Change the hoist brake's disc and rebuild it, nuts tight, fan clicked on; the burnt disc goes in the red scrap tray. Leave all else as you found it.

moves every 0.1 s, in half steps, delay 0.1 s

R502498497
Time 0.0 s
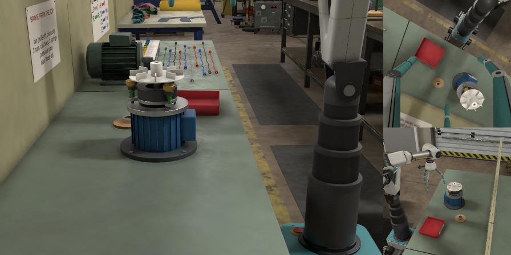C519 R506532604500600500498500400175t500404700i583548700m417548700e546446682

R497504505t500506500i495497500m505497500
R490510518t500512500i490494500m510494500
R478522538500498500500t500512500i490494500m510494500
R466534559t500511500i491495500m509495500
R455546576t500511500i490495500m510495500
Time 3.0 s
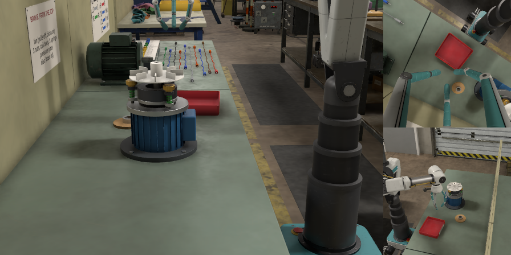C519 R484553637500600500502500400040t500474699i523513700m477513700e541469701

B503542502
B503551503
B503557503
B504562504
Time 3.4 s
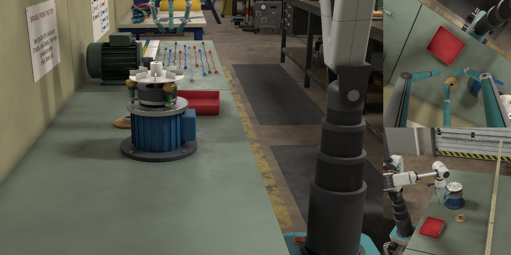C519 R482553616500600500503500400040t500474699i523513700m477513700e538468678

B504565504
B504567504
B504567504
R503498502 B504565503
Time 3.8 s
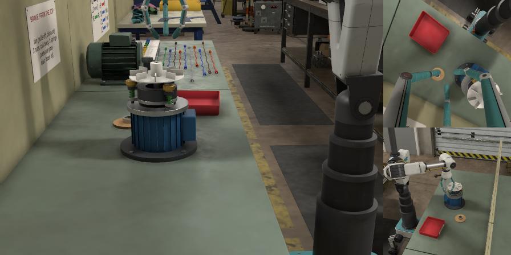C519 R480553586500600500504500400040t500474699i523513700m477513700e535469650

B504562503
B504557503
B503550503
B502541503
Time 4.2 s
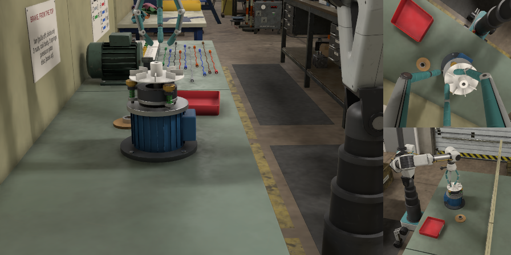C519 R478553558500600501505501400040t500474699i523513700m477513700e533469625

B502531502
B502521501
B501510501
hold
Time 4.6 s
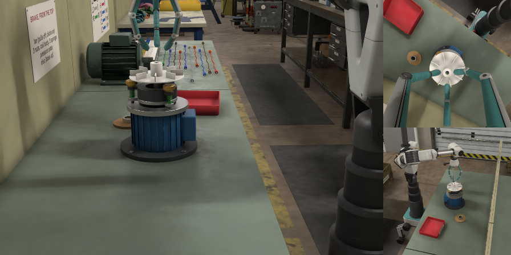C519 R477553545500600501505501400040t500474699i523513700m477513700e533470615

hold
hold
hold
hold
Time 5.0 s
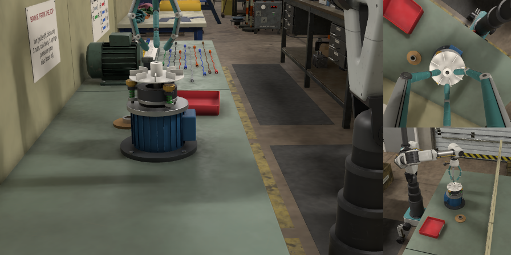C519 R477553547500600500505500400040t500474699i523513700m477513700e533470616

hold
hold
hold
hold
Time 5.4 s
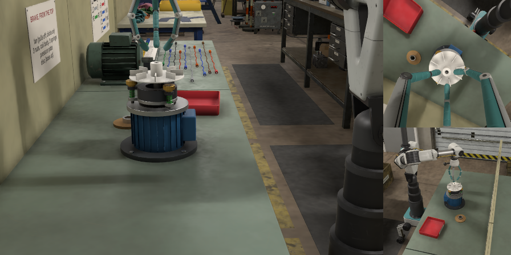C519 R477553546500600500505500400040t500474699i523513700m477513700e532469615

R502514501e495522511
R502532501e489538516
R500552503e485546519
R502560501
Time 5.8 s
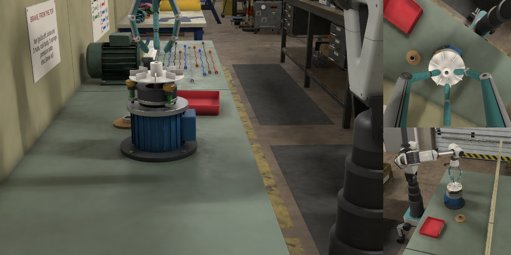C519 R477556546500600500506500400040t500474699i523513700m477513700e531473616

R503554500
R504540498
R502522497
R501510498
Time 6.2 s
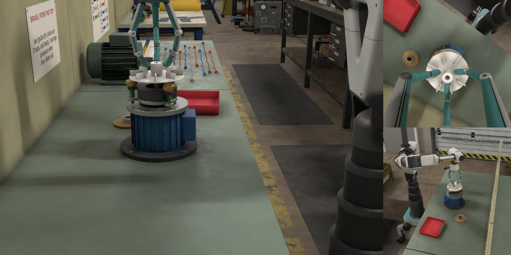C519 R477564547500600500505500400040t500474699i523513700m477513700e529477617

R501502498
hold
hold
Rt500502500i497498500m503498500
Rt500505500i495497500m505497500
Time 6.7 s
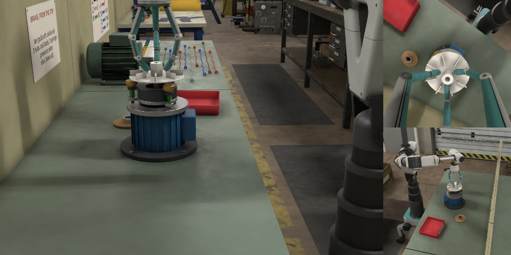C519 R477565547500600500505500400040t500474699i523513700m477513700e529477617

Ri495497500m505497500
Rt500505500i495497500m505497500
Rt500505500i495497500m501500500
Rt500505500i499500499
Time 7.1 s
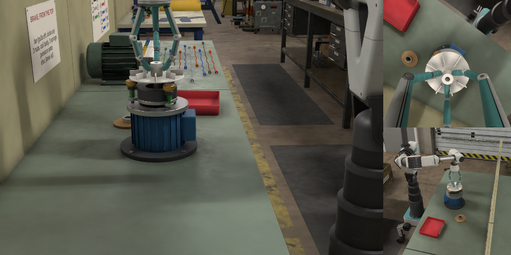C519 R477565547500600500505500400028t500480699i518510700m482510700e529477617

Rt500501500i497499499m503499499
Rt500514495i479488492m522487492
Rt500529488i461477481m539477481
Rt500530487i459477479m541477479
Rt500527489i463480482m537479482
R502490497i463481482
R502482497t500525490
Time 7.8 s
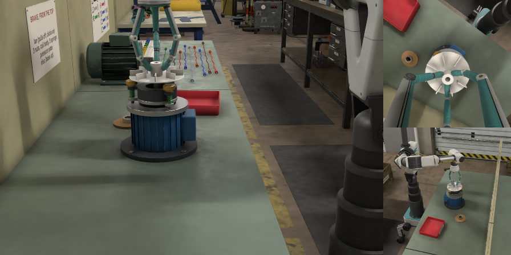C519 R477565547500600500505500400023t500484698i516508699m483510700e529477617

R502476497
R502470497t500529488i458478478m541475478
R504470498t500528489i459478479m540477479
R502478497t500525490i463479481m538479481
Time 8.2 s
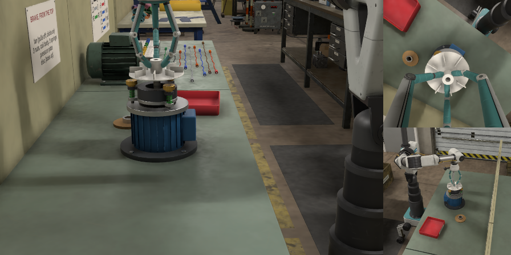C519 R477562547500600500505500400023t500485698i515510699m482509700e529476617

R501484498m539480481
hold
hold
hold
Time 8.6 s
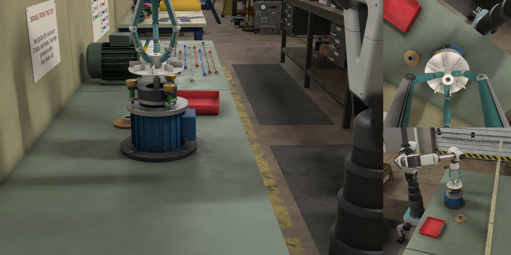C519 R477560547500600500505500400023t500485698i516510699m483509700e530475617

hold
R503484495t500521493i468481485m534483485
R506470487500498500500t500518494i471483487m531485487
R514464466500492500500t500516494i474485488m529487488
R525470440500486500500t500515495i475486489m527488489
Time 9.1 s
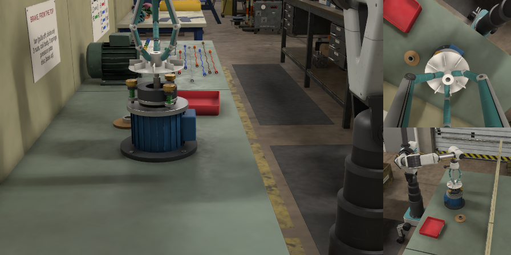C519 R477558546500600500506500400023t500484698i516510700m483510700e530474616

R536486410500480500500t500514496i475486490m526488490e475478456
R546502388500476500500t500514496i476487490m525488490e465478439
R551518375500474500500t500513496i477488491
R553528371500472500500m524489491
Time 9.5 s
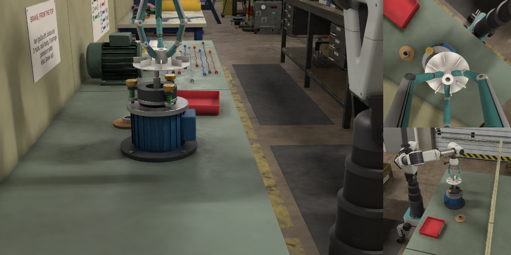C519 R482556532500600500517500401024t500483698i516509700m483510700e525470607

R553536371500472500500m524490491
R552542373500472500500
R552548373500474500500t500513496i478489491
R553554376498474499500
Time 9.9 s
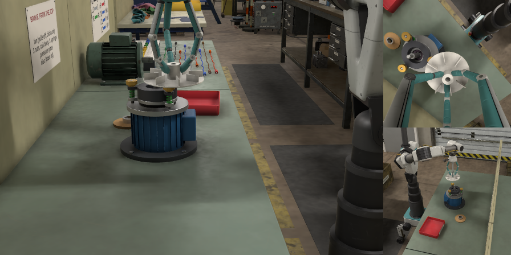C519 R490562512500600501532501405024t500483698i516509700m483510700e516469591

R550558379498474499500e454512397
R549562381497474500500t500512496m523490491e457520394
R547568384499474502500e459526391
R547574387499472502500e462536390
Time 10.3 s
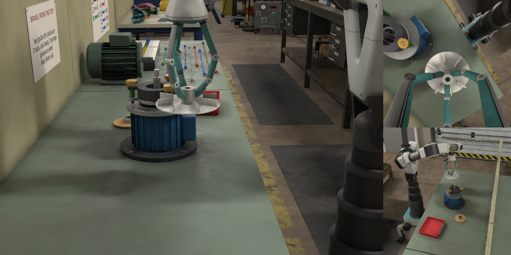C519 R498572493500600501545501411024t500483698i516509700m483510700e509472573

R545580390500472500500e465544390
R544586394498472499500e469552391
R541594402498474499500
R539600410497474500500
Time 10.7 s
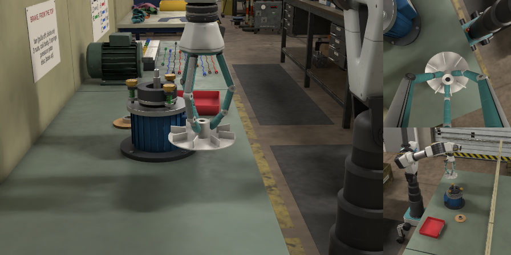C519 R505585475500600501558501419024t500483698i516509700m483510700e503479554

R532608427499474502500
R526610442499476502500t500514495i475488490m526489489
R517602461499482502500t500512496i478489491m523491491
R510584478500488500500t500514496i475488490m526489490
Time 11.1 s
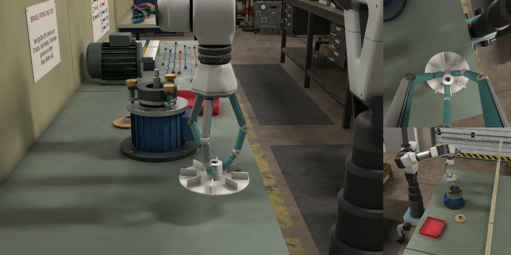C519 R510602464500600501569501428024t500484698i516509700m483510700e501490541

R507560490t500513496i476489491m525489491
R503538495t500512496i478489491m523490491
hold
hold
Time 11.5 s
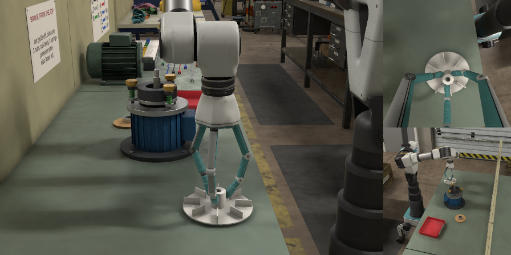C519 R511612462500600501572500430024t500484698i516509700m483510700e500495538

R501502498499500502500
hold
hold
Rt500514496i475488490m526489490
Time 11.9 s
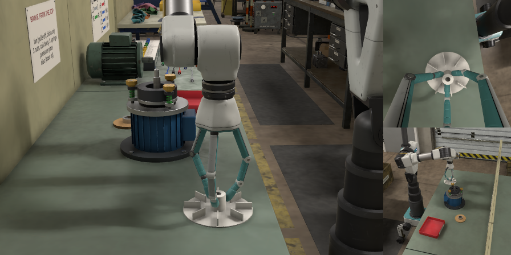C519 R511613462500600500572500430024t500483698i517509699m483510699e500495538

R503500500t500507498i487494496m513494496
Rt500499500i500500501m500500501
Ri501500500m499501500
Rt500499500i501501500m499501500
Rt500498499i501501499m499501499
Rt500497500i502501500m498501500
R501488498t500492501i506504500m494503500
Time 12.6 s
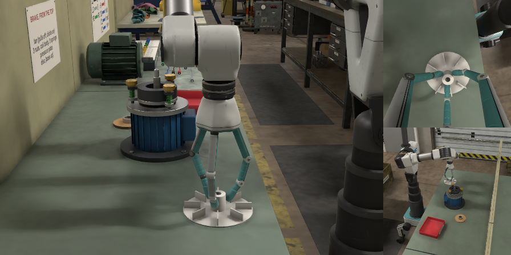C519 R511613462500600500572500430030t500481698i519511700m481511700e500495538

R501470498t500493501m495503500
R500442503t500495501
R499414509500504500500
R493394524500512500500t500499500
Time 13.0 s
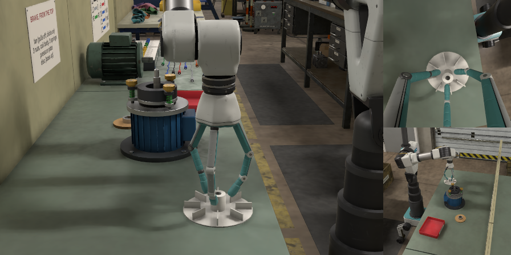C519 R511608462500600500572500430043t500473699i524514700m475514700e501491540

R486386544500520500500t500499500
R479388566500526500500
R473396581501530498500
R469404593501532498500
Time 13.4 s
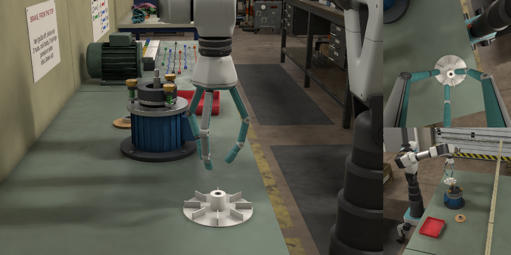C519 R508590470499600500564500423044t500472699i525514700m475514700e503480553

R466414601501532498500
R464422607500532500500e535454617
R461428612500532500500e540462618
R460434613502534501500
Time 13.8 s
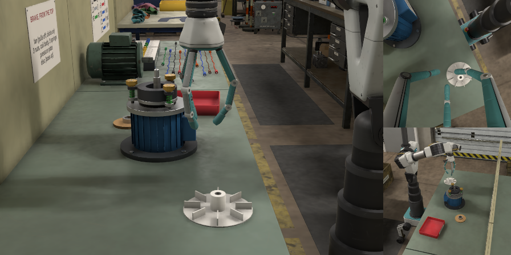C519 R502577486500600499549500413044t500472699i525514700m475514700e508472573

R460440616503534500500
R459446618503534500500
R460452621501532498500
R459460622500532500500
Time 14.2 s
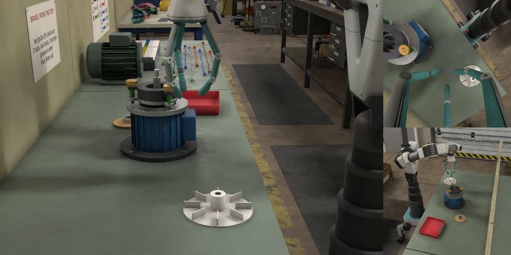C519 R495567505500600500532500405044t500472699i525514700m475514700e516470591

R457468624500532500500
R461480615502532501500
R466494598503530500500
R476510573503524500500
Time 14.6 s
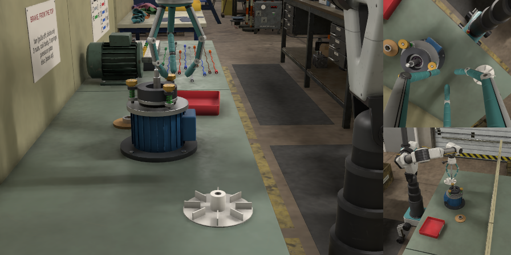C519 R488563525500600499514499401044t500472699i525514700m475514700e523472606

R485524543
R493528520502508501500e504510515
hold
hold
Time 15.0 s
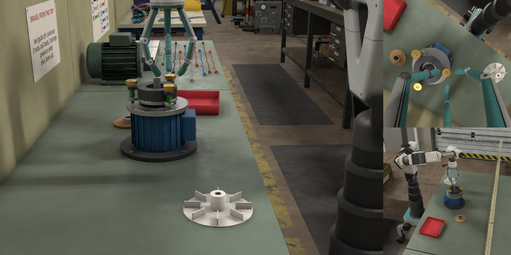C519 R485566533500600500506500400044t500472699i525514700m475514700e525473609

hold
hold
hold
R502516497
R503534500
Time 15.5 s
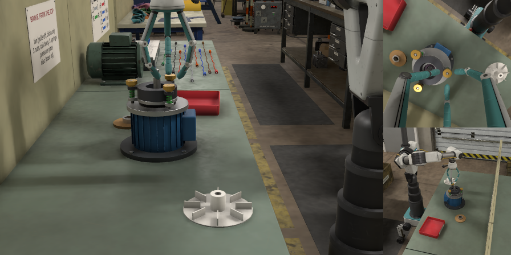C519 R485567533500600500505500400044t500472699i525514700m475514700e524473609

R503544500
R501540498
R501526498
R502512497
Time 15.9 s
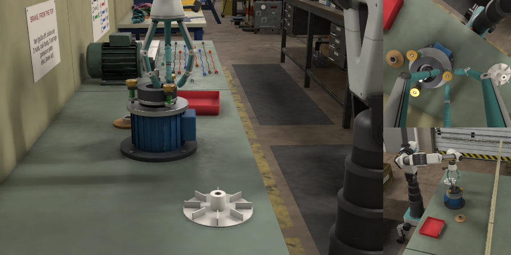C519 R485574533500600500506500400044t500472699i525514700m475514700e523476609

hold
hold
hold
Rt500503500i497498500m503498500
Rt500505500i495497500m505497500
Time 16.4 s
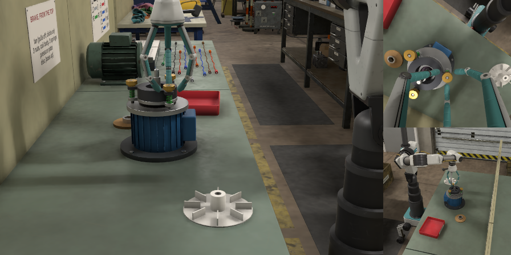C519 R485575533500600500506500400044t500472699i525514700m475514700e522476609

Rt500505500
Rt500505500i495497500m505497500
Rt500505500i495497500m505497500
Rt500505500i495497500m505497500
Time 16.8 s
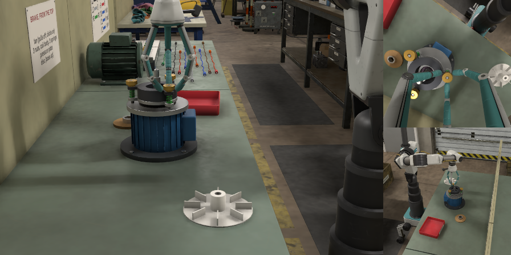C519 R485575533500600500506500400030t500479699i518511700m482511700e522476609

Rt500505500i495497500m505497500
Rt500501500i498499499m502499499
Rt500507497i489494496m511494496
Rt500515495i480489492m520489492
R503498500500498500500t500519493i474485489m525485489
R502498497500486500500
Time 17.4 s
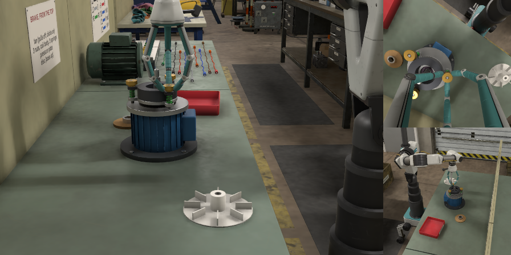C519 R485575533500600500506500400022t500483699i516509700m485509699e522476609

R502498497500474500500
R502496497500464500500i475486489
R501496498500460500500
R501496498500460500500i477485490m526487490
